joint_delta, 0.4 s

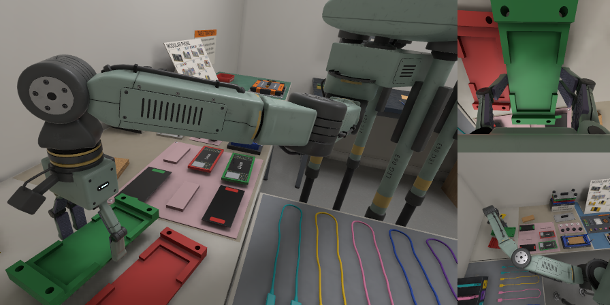R joints -35 100 88 51 -96 -98 128, 887 106 43, 0 0 -100, 58 -81 0, 92. Torso joints 605. Base. Camera 867 466 381, -45 -76 -46, -88 47 9

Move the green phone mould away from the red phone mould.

R535475507471517522493494 B500500500
